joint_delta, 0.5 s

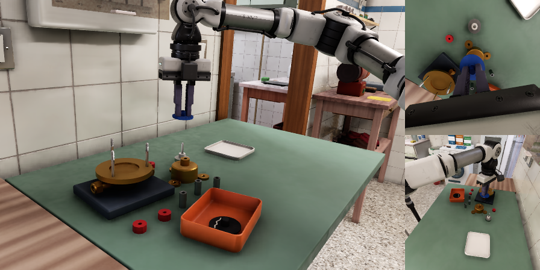R joints 44 110 -86 93 -70 93 86, 764 42 1021, 0 1 -100, -60 -80 0, 13. Torso joints 609. Base. Camera 322 626 1183, 53 -80 -29, -83 -56 5

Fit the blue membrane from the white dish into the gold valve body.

R321509465402506501576499 B500500500
